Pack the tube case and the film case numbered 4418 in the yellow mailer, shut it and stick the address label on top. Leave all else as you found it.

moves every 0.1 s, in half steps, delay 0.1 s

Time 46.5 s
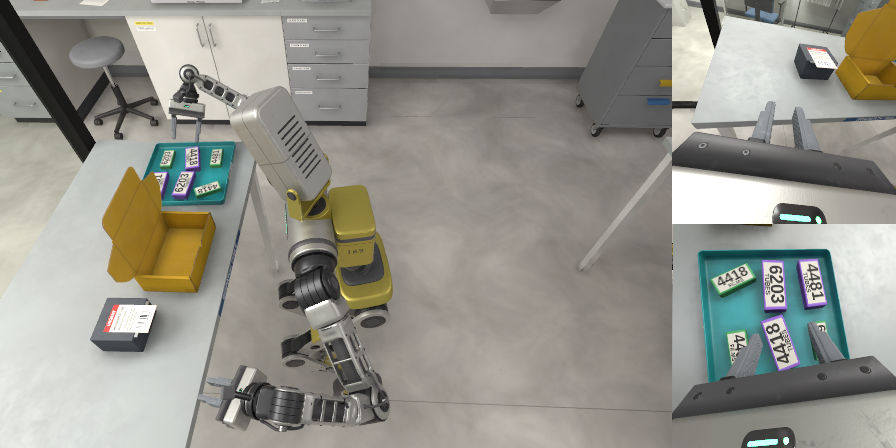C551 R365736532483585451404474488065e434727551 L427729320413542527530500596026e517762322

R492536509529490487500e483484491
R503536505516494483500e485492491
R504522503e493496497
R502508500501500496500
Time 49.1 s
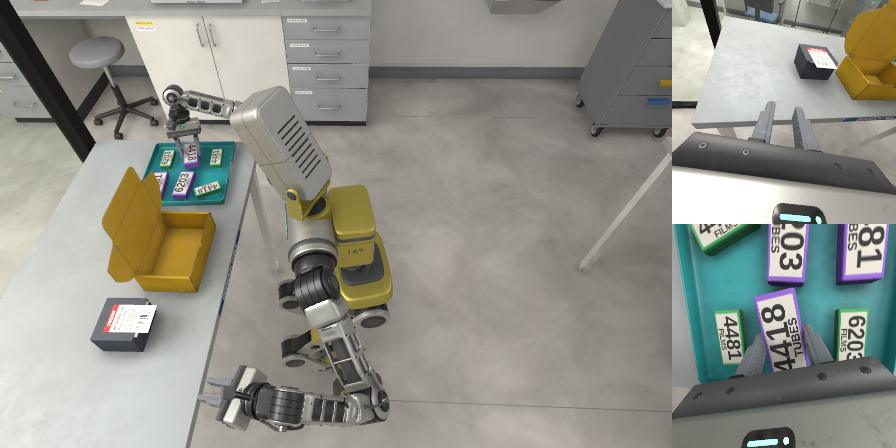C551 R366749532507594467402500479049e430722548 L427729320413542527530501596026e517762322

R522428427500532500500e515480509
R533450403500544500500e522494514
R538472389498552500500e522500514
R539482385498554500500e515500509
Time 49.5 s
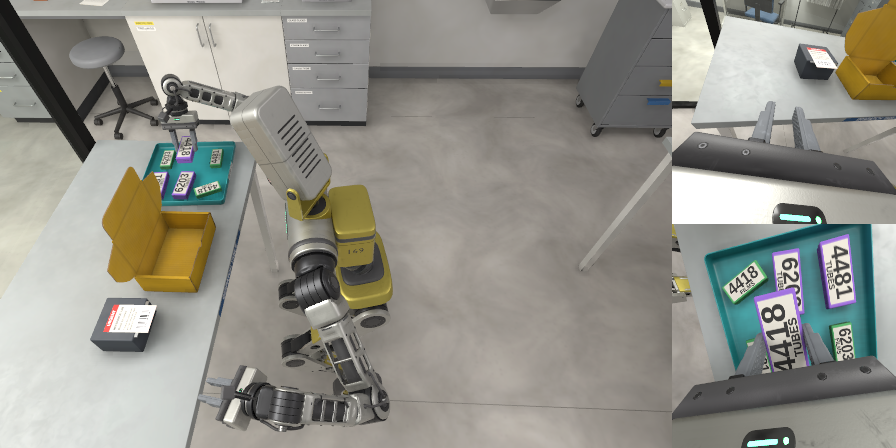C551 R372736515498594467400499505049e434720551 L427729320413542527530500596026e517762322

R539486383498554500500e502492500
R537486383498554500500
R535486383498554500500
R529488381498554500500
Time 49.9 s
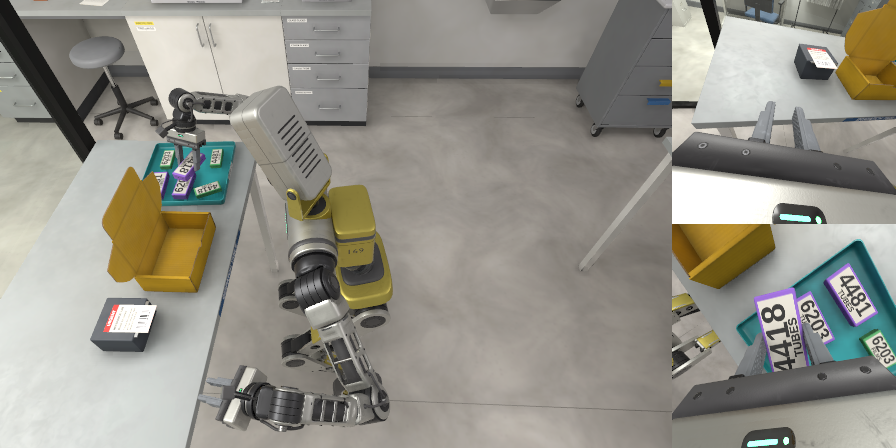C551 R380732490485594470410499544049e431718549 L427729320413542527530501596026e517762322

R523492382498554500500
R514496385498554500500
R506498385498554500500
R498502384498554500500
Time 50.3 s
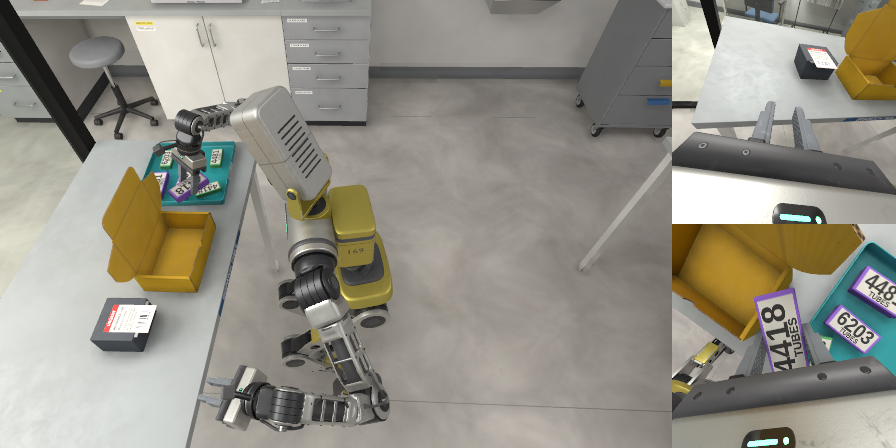C551 R384731465474594478435500576049e415713535 L427729320413542527530501596026e517762322

R490506384500556500500e434458391
R482510384500556500500e451442388
R476512385498554502500e461450378
R473512389498552502500e469468376
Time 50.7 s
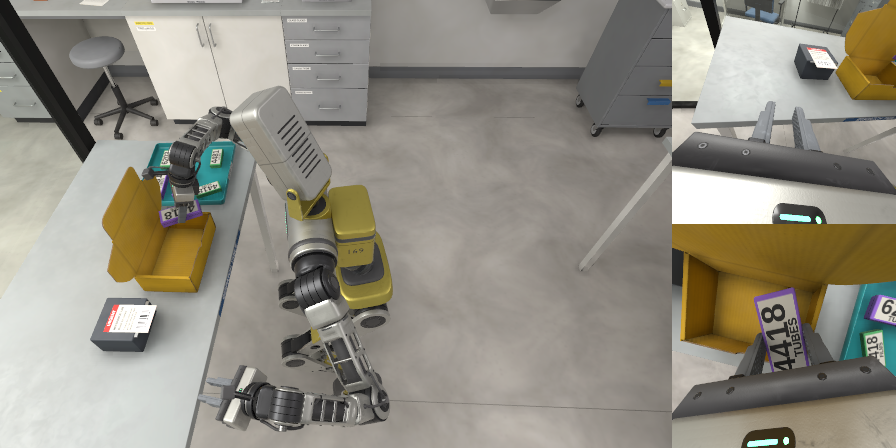C551 R381733440468594491470499596049e403702510 L427729320413542527530501596026e517762322

R473512397498548500500
R480510423498536500500
R487506451498524502500e499486441
R492502476498512502500e503486472
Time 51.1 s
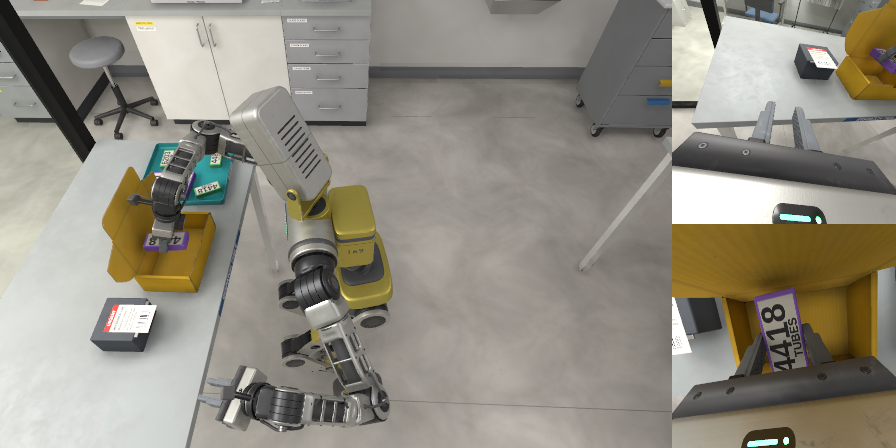C551 R377735420466594501501499600049e401699489 L427729320413542527530500596026e517762322

R497500493500504500500
hold
hold
R500514500
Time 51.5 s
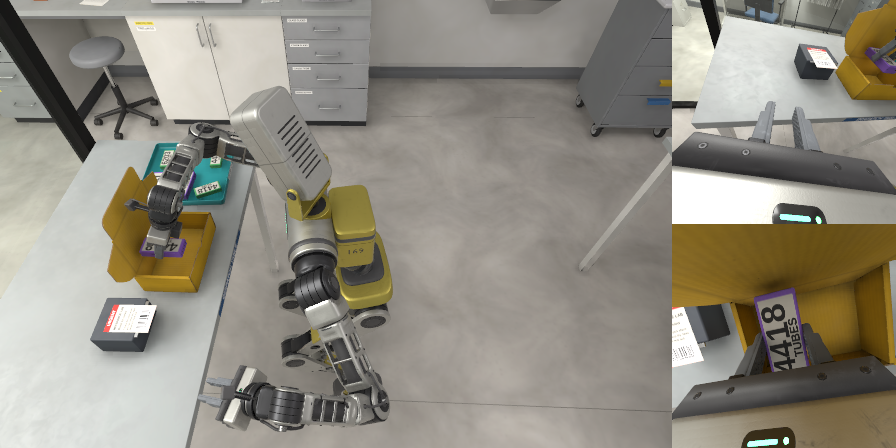C551 R376735418466594502505500600049e401698488 L427729320413542527530500596026e517763322

R500534500
R500562500
R500580500
R500582500
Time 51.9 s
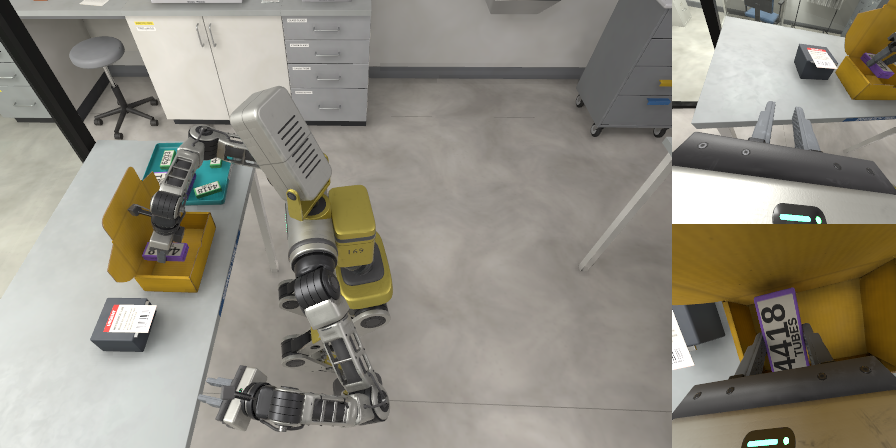C551 R376745418466594502505500600049e399704489 L427729320413542527530500595026e517763322

R500568500
R500550500
R500532502500500500513
R500516502
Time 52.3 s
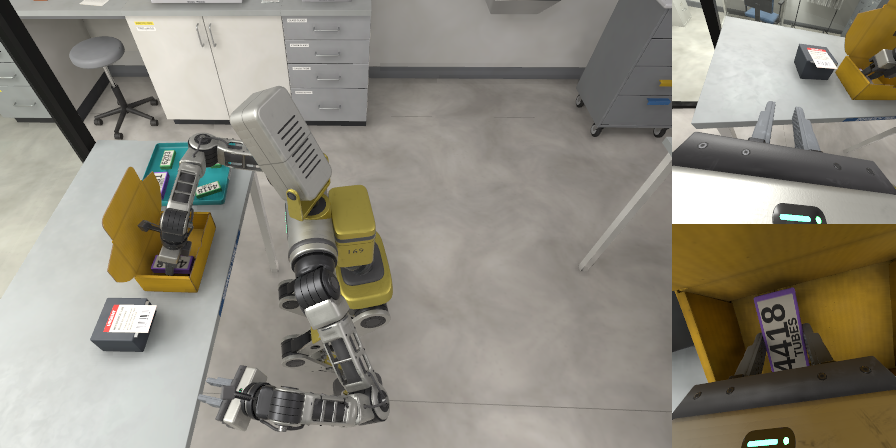C551 R376759418466594502505500600049e398710489 L427729320413542527530500596026e517763322

hold
hold
hold
hold
R500486500
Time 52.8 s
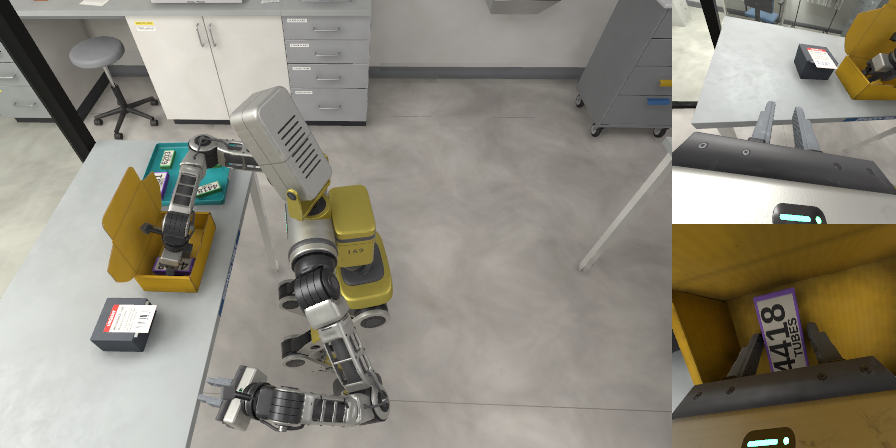C551 R376760418466594502505500600062e398710490 L427729320413542527530500595026e517763322

R500466500
R500436498
R502412502500500500493
R505404517500496500500
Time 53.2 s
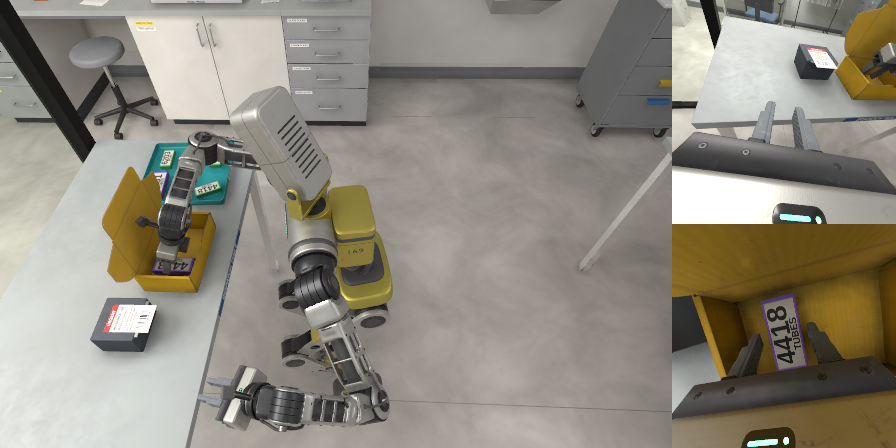C551 R376747419466594502504500600055e399704489 L427729320413542527530500596026e517763322

R508410540500494500500
R516438572500488500500
R523470600500482500500
R526486615500482500500
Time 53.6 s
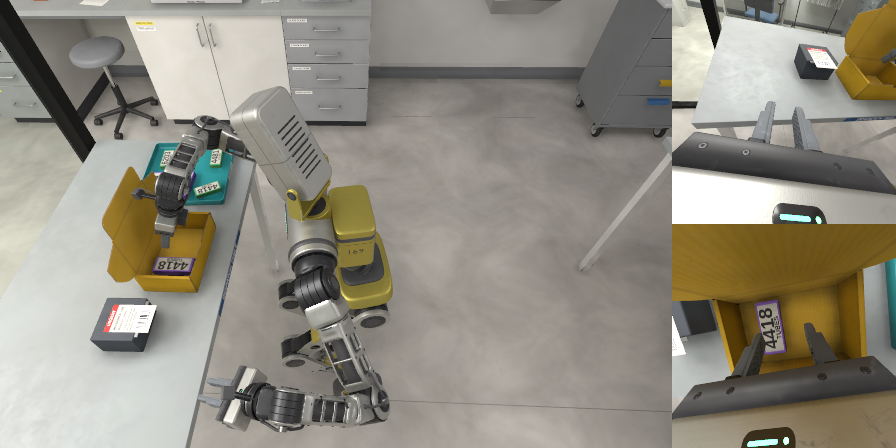C551 R380733433465594498495500600055e403699504 L427729320413542527530500595026e517763322

R526490617500482498500
R524494617500480498500
R520500616500480500500e561526614
R516506617502480500500e573528608
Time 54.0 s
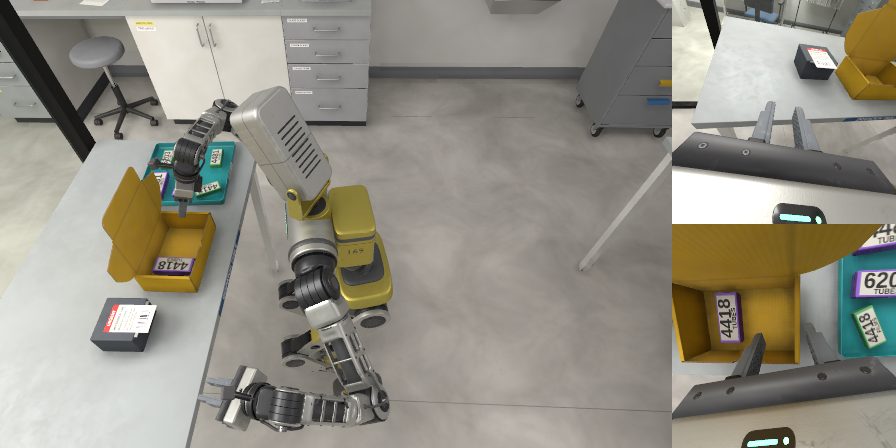C551 R385732458466594493481501598055e413704530 L427729320413542527530500595026e517762322

R512510616502480498500
R506518617500480498500
R502524615500480500500
R498534602502482500500
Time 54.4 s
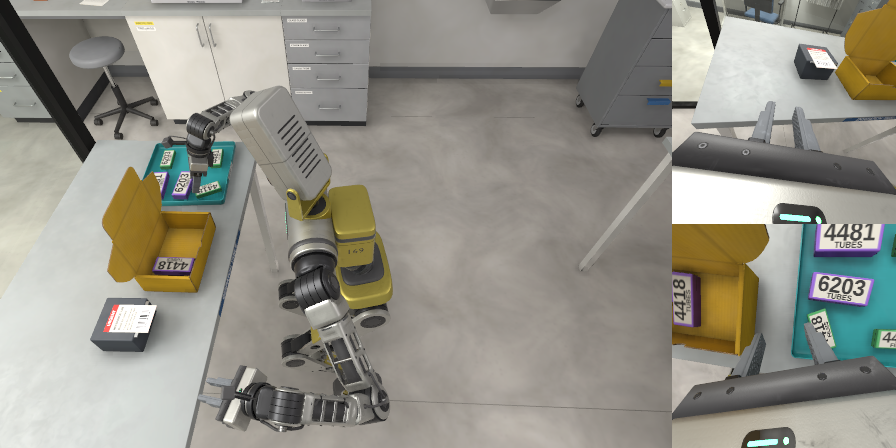C551 R386735484468594488466501594055e433713550 L427729320413542527530500595026e517762322

R496540583502486500500
R496540550500492500500
R500534520
R499520504
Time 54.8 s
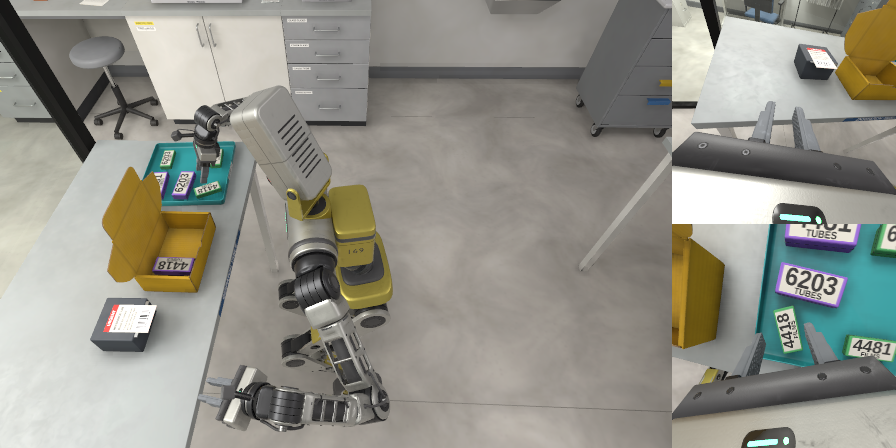C551 R386743496468594486460500592055e445718556 L427729320413542527530500595026e517762322

R500506500502500500500
hold
hold
R500516500
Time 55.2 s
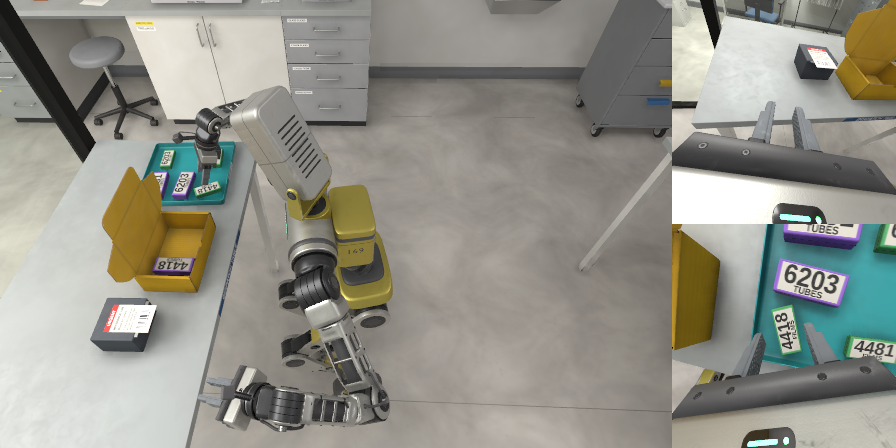C551 R386744496468594486460500592055e445718556 L427729320413542527530500596026e517762322

R500534500500498498500
R500550502
R500558500500498500500
R500554500
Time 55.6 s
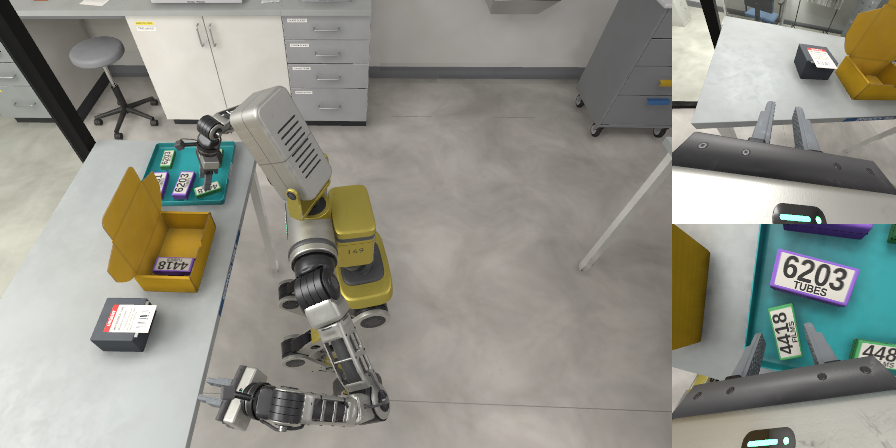C551 R386754496469594486459500591055e448720557 L427729320413542527530500595026e517762322

R500540500
R500520500
R500506500
hold
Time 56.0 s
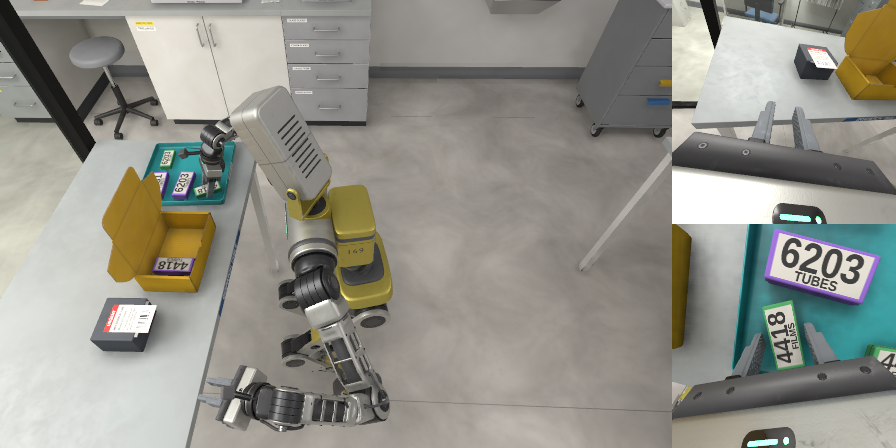C551 R386759496469594486458500591055e449721558 L427729320413542527530500595026e517762322

R500500500500500500481
hold
hold
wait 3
R500486500500500500505
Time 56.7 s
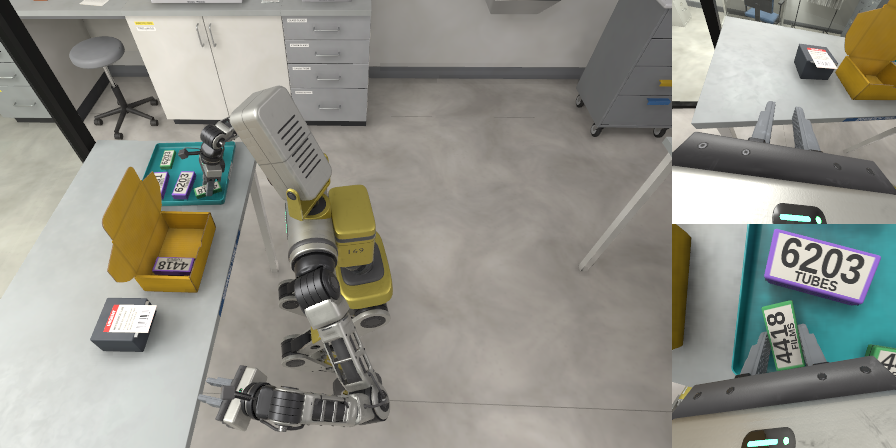C551 R386759496469594486458500591039e449721558 L427729320413542527530500596026e517762322

R500468500
R500440498
R500422492
R496418469500506500500e449474478
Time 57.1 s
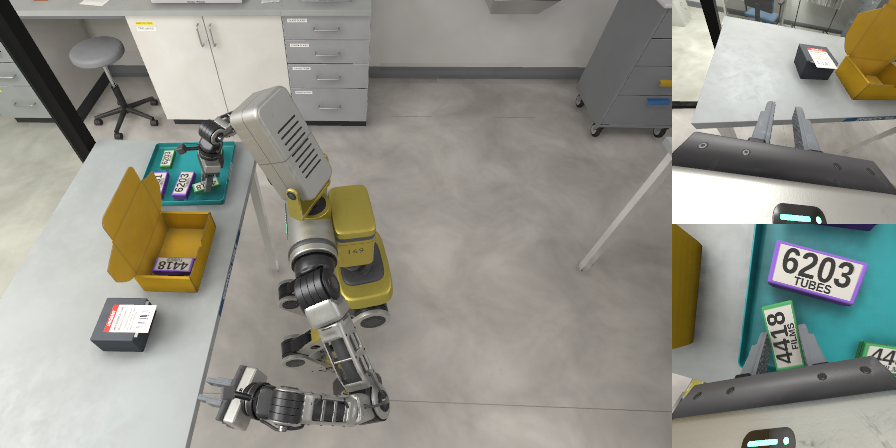C551 R386750496469594486458500591039e445719557 L427729320413542527530501596026e517762322

R491426443500514500500e426466463
R486452414500520500500e408466447
R484482393500524500500e400466429
R482494384500526500500e400466415
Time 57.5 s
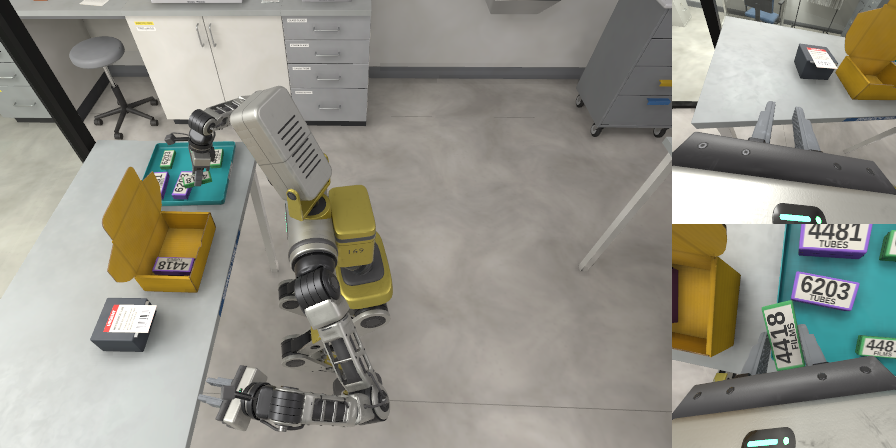C551 R384737481468594490469500595039e427711545 L427729320413542527530500596026e517762322

R482494384500528500500e410466407
R484496385498528502500
R483496387498526502500
R486494395500524500500
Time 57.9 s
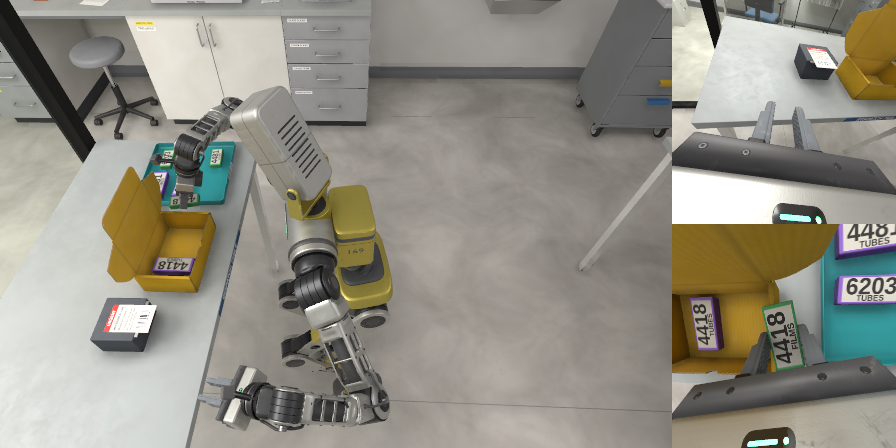C551 R380736456466594496489500599039e409704523 L427729320413542527530500596026e517762322

R487496408500522500500e466466404
R491498431500516502500e486460434
R494498456498508502500
R498498481498504500500
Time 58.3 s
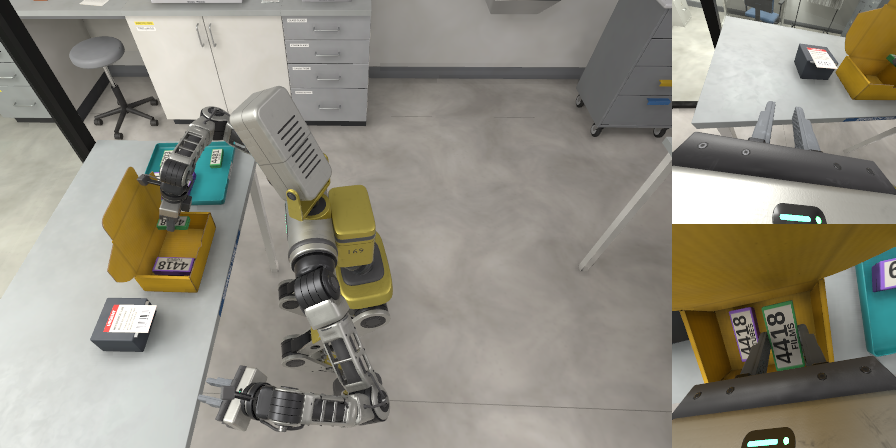C551 R378735438466594502504499600039e404698507 L427729320413542527530500596026e517762322

hold
R500500500
hold
R500502500
R500514500
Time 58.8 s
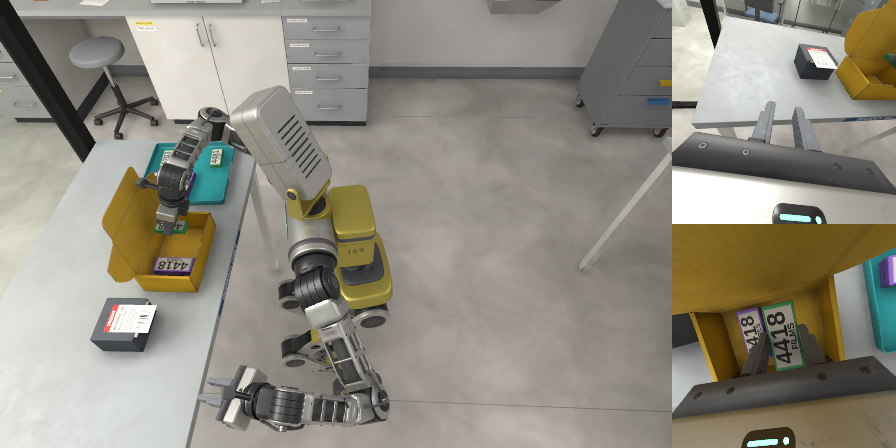C551 R377735437466594502505500600039e404698506 L427729320413542527530500596026e517762322

R500532500
R500560502
R500582502
R500582500
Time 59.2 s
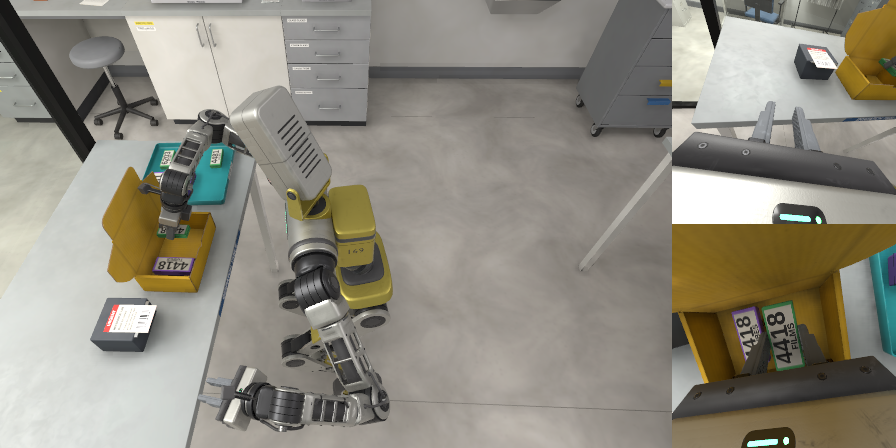C551 R377745437466594502505500600039e402704508 L427729320413542527530500596026e517762322

R500568498
R502550500
R502534502500500500513
R500516500
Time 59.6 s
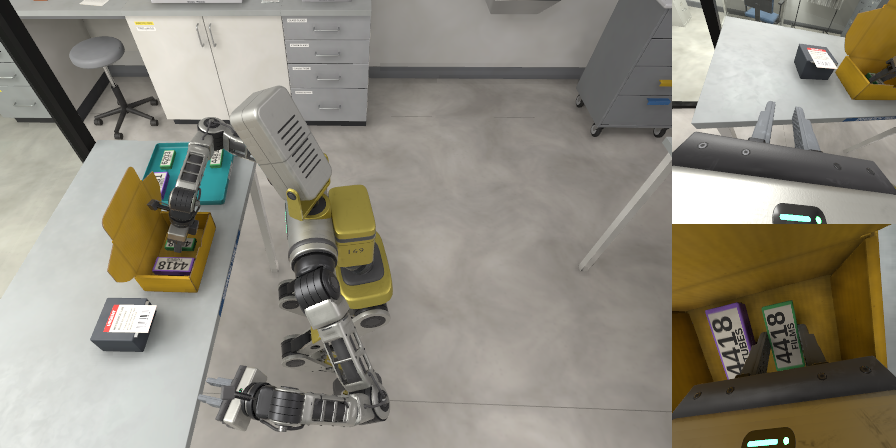C551 R377758437466594502505500600039e401709508 L427729320413542527530500596026e517762322

hold
hold
hold
hold
R500482500
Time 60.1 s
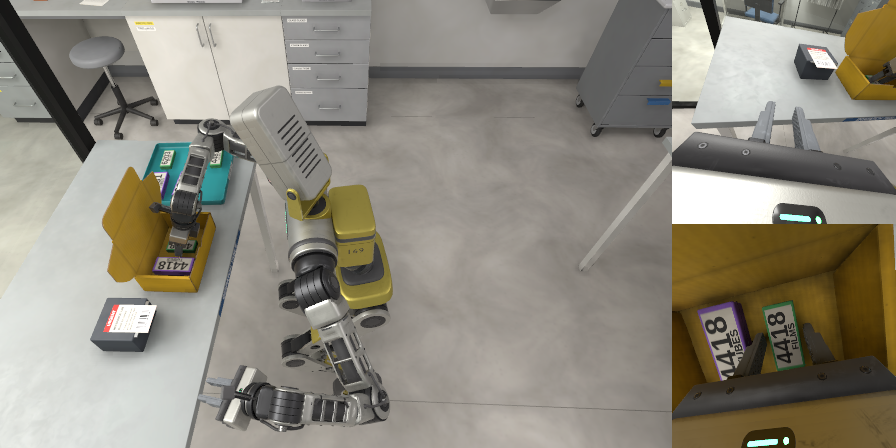C551 R377760437466594502505500600052e401710508 L427729320413542527530500596026e517762322

R500462500
R500434500
R502410502
R508398510e516446503
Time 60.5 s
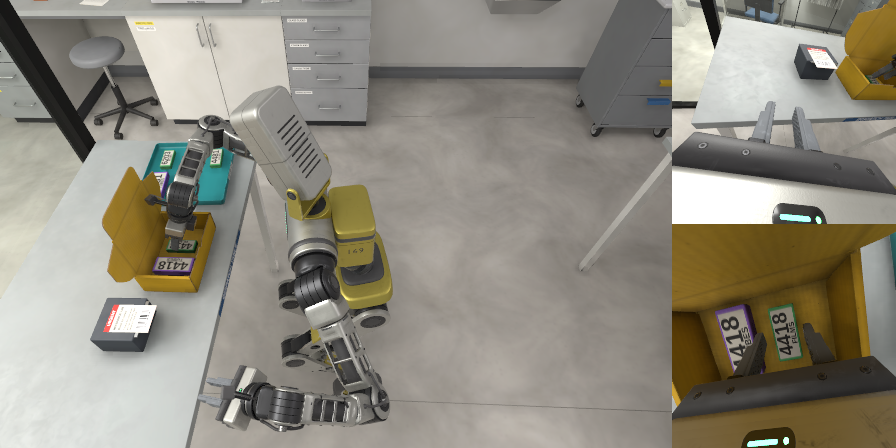C551 R377746437466594502505500600052e402703508 L427729320413542527530500596026e517762322

R515402515
R515426517
R510456512e515470509
R505480507e511478506
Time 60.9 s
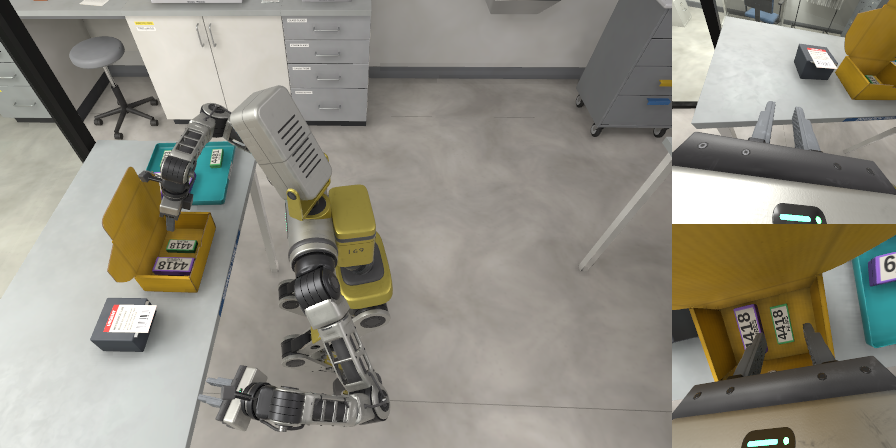C551 R380730440466594502505500600052e406694509 L427729320413542527530500595026e517762322

hold
hold
hold
hold
B496500500
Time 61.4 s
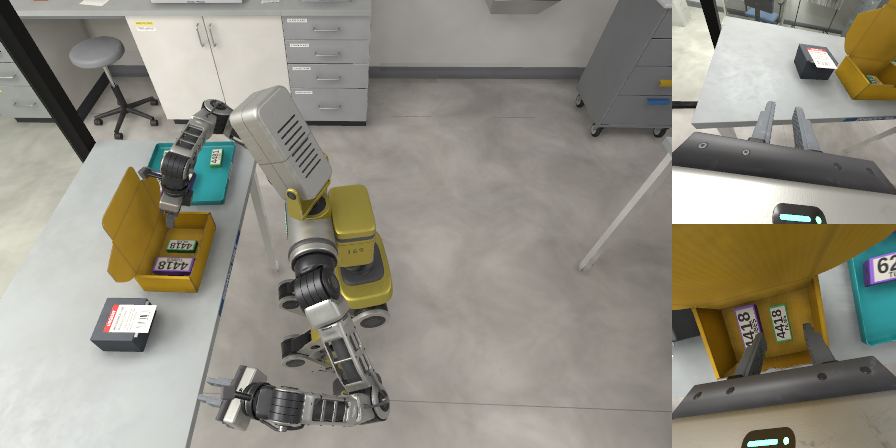C551 R381729441466594502505500600052e407693510 L427729320413542527530500596026e517762322

B492500500
B492500500
hold
hold
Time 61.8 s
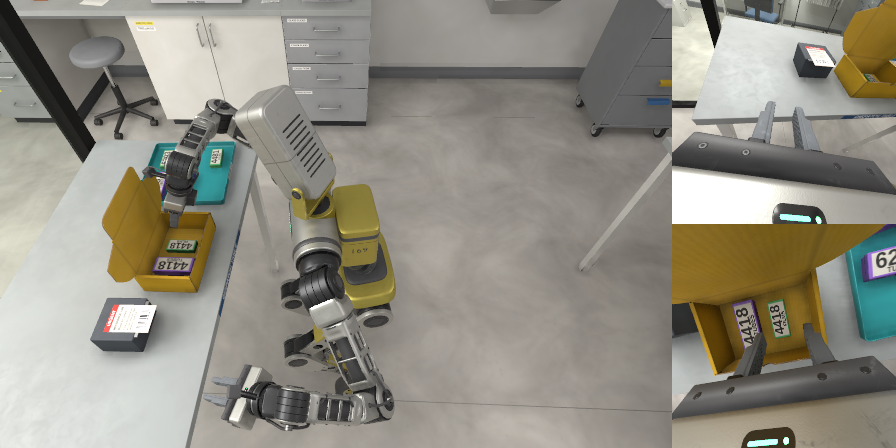C551 R383729441466594502505500600052e409693510 L430729321413542527530501596026e519762322

hold
hold
L498500502500502502500
R500498508500494500500 L488496510501510506500
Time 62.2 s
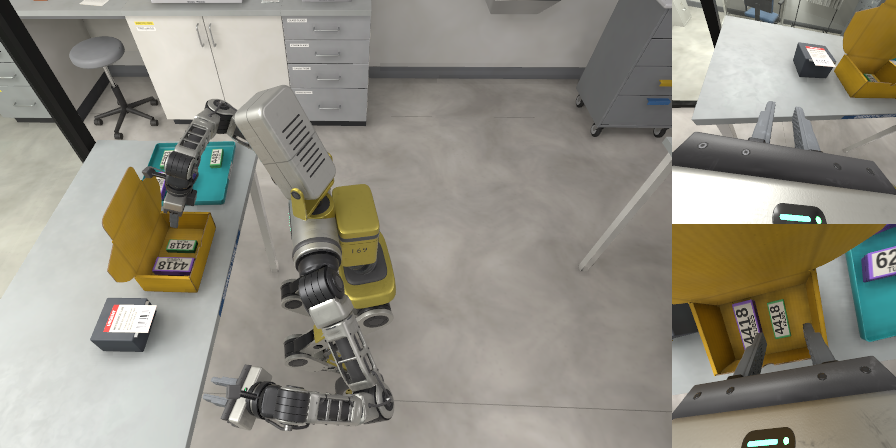C551 R383729441466594502505500600052e409693510 L430729321413542527530501595026e519763322

R500498518500488500500 L475490522504520513500
R500496533502478498500 L458484539506534524500
R502494543503470496500 L445480552508544532500
R503492549503464496500 L440476558509550536500
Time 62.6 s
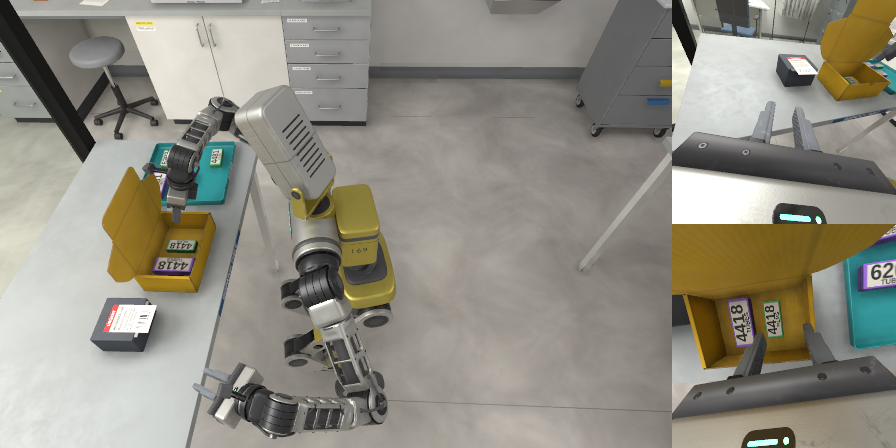C551 R383728447467594498489499599052e411695518 L421726329417526549551504586026e513764320

R502492553503462496500 L439476559509552536500
R500492553503462496500 L441478562506554534500
R498492551502464498500 L443480562501554529500
R498494542502468498500 L448484555494550521500
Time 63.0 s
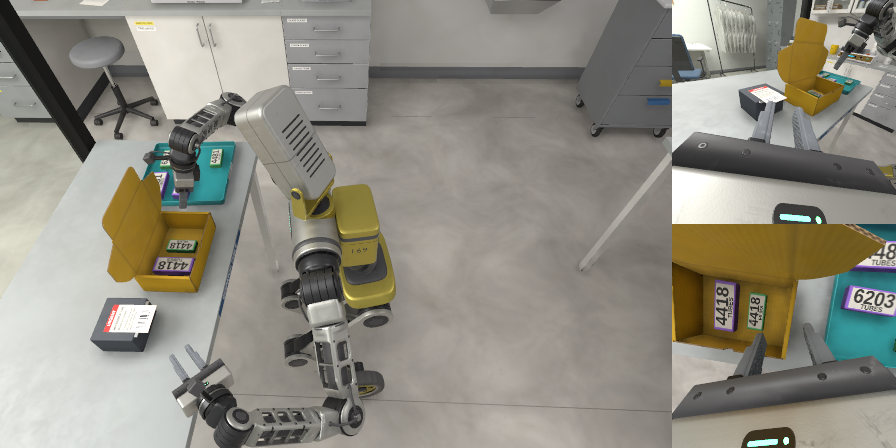C551 R383726459471595490462498592052e416700529 L408721342440505579579517559026e497762314

R497494534503472496500 L457490551491544517500
R496494532503474496500 L462494548487540512500
R494494529502474498500 L465496544482536507500
R493494527500474498500 L468498541477534504500
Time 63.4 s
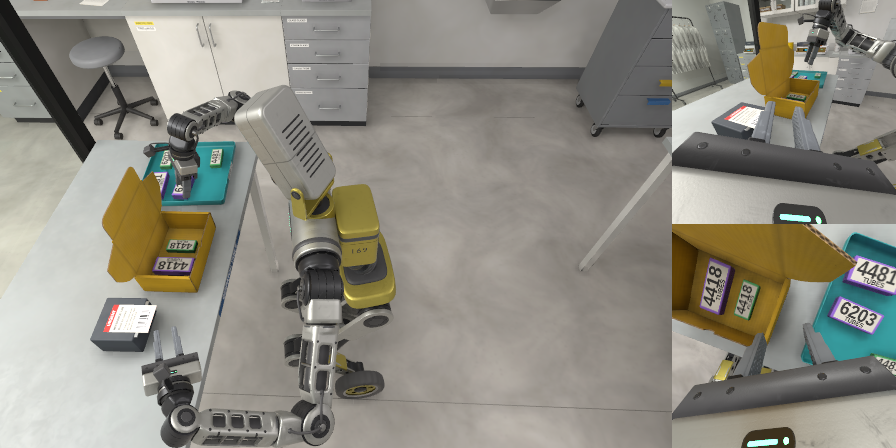C551 R383725466475596486443497582052e420703535 L399719352467509594591529530026e479752310

R493494525500476498500 L468500541475532501500
R490494529502474498500 L467500544468534498500
R488492530502468498474 L466502548460534496500
R482490531502464498500 L460502547453530493500
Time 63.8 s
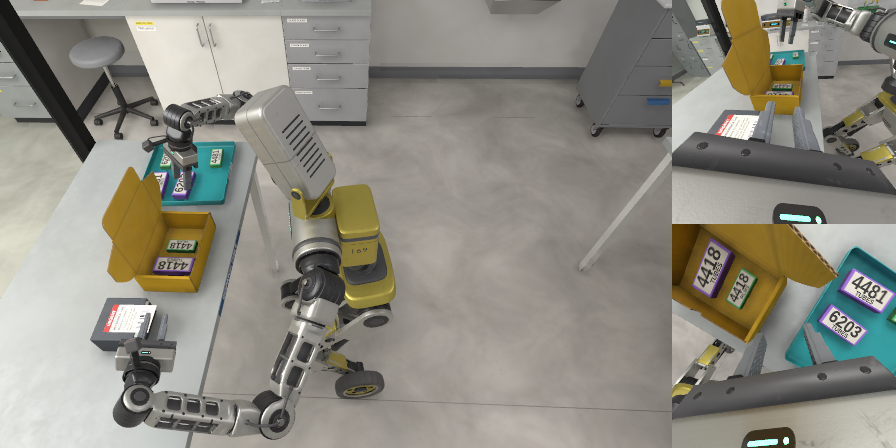C551 R381724472480596482427497568050e422705538 L392719362492532594595531498026e455744314

R478490528503462496500 L454502546447526490500e397418545
R475488526503460496500 L445498542441514488500e418396543
R471488525503460496500e497498495 L436496536439502490500e432384548
R465486522502458498500e492484486 L429496529438490492500e445382554
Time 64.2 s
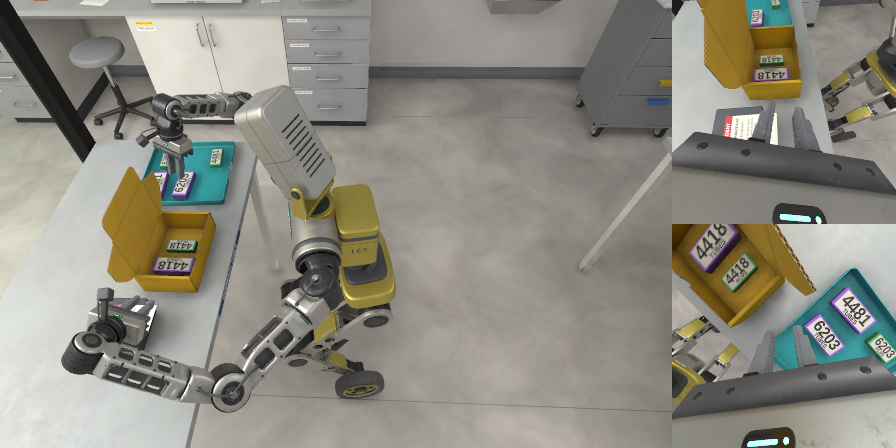C551 R375721478488597479410498544026e421705537 L381720371507568573595517475026e436723325

R460486519504456499500e490474478 L422496521440480492500e452386566
R459486512504460499500e489468473 L419494517442474495500e454398587
R464490507502466498500e489470473 L422492515442472497500e454414611
R468492506502472498500e489474473 L434492514452476497500e463434617
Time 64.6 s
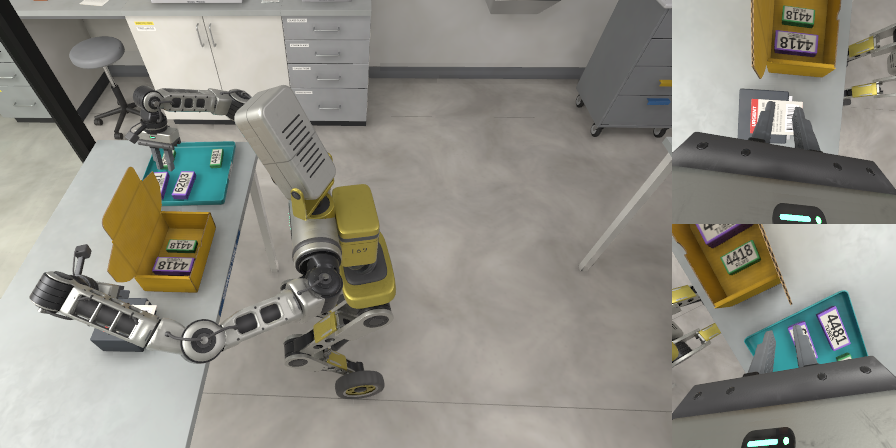C551 R367718481496598479401499516026e419699532 L364718375503593537599502488026e426701344

R471492504502476498500e485480471 L453494509465482499500
R480494500502484500500 L473498505480490500500
hold
R500498500500500500500 L498500502
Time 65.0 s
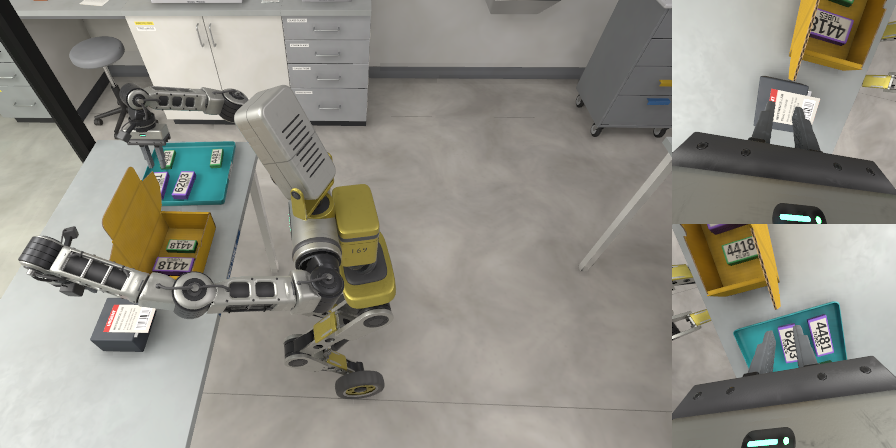C551 R362717481499598479400500504026e417696527 L358717376501598520600499496026e422694359

R500498500
hold
hold
R500502492 L500502508496500501500
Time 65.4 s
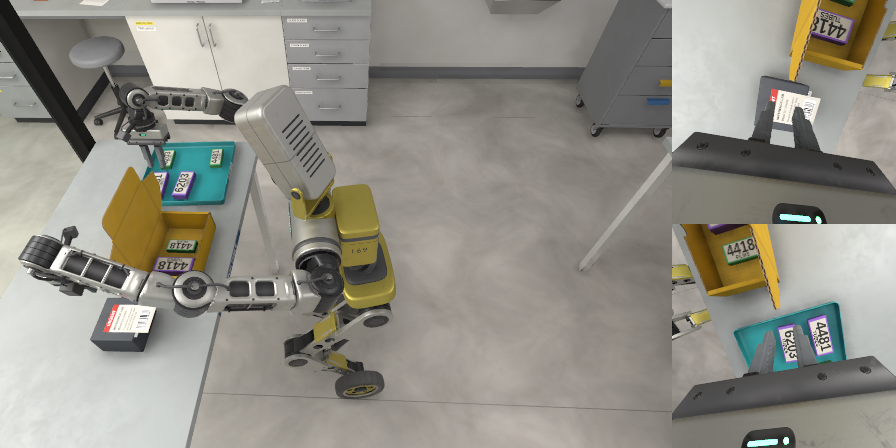C551 R362717481499598479400500504026e417696527 L358717376501598521600500496026e422694359

R500502480 L502502521490500500500
R501502465502500500500 L503504535484500501500
R501504455 L506504544477500502500
R501504455 L504502542477500502500
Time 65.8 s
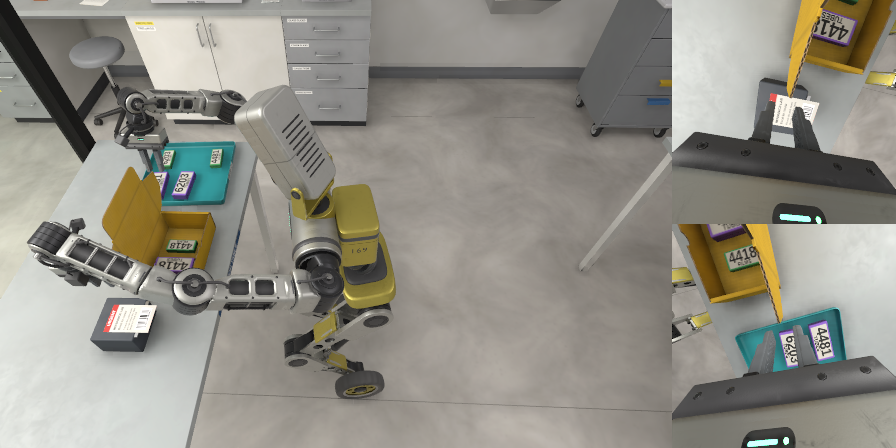C551 R362717475499598480400500505026e415696524 L358718383500600509600500496026e421694362

R501502465 L503502535482500500500
R500502480502500500500 L502502521490500500500
hold
R500500498 L500500500
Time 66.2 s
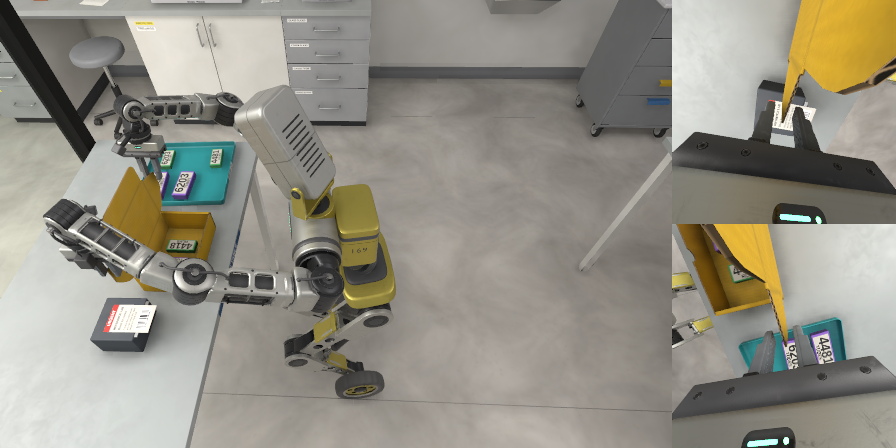C551 R362718469499598481400500505026e413695521 L359718388500600500600500496026e421693366

R500498500498500500474 L500500500500500500474
hold
R500500500500500500500
hold
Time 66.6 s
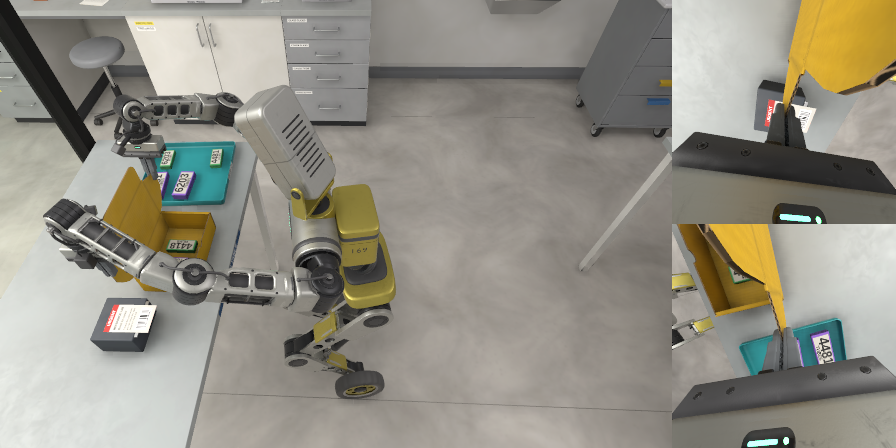C551 R362718469499598481400500505002e413695521 L359718388500600500600500496002e421693366

hold
hold
R504502499500510500500 L506500501500490500500
R511502498500522500500 L512500502500478500500
R517502497500534500500 L518500503500466500500e507494475
